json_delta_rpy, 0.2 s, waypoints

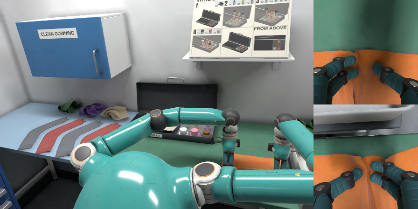R 377 -478 17, 1 0 -100, -100 1 -1, 12, tips 0 -14 143, 12 16 145, -12 14 144. L 375 -287 18, 0 -1 -100, 100 -1 0, 25, tips 0 20 145, 12 -24 147, -12 -19 146. Base. Camera -465 -302 698, 85 33 -42, 33 -94 -8

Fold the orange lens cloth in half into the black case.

{"right": {"position": {"x": 2.0, "y": -0.1, "z": -0.5}, "grip": 0.00, "thumb": {"thumb_x": 0.0, "thumb_y": 8.1, "thumb_z": -2.5}, "index": {"index_x": 0.0, "index_y": -8.3, "index_z": -2.4}, "middle": {"middle_x": 0.0, "middle_y": -8.3, "middle_z": -2.5}}, "left": {"position": {"x": 3.2, "y": 0.0, "z": -2.0}, "rotation": {"roll": 0.0, "pitch": -0.3, "yaw": 0.0}, "grip": 0.17, "thumb": {"thumb_x": 0.0, "thumb_y": -1.8, "thumb_z": -0.7}, "index": {"index_x": 0.0, "index_y": 4.6, "index_z": -0.6}, "middle": {"middle_x": 0.0, "middle_y": 1.8, "middle_z": -0.3}}}
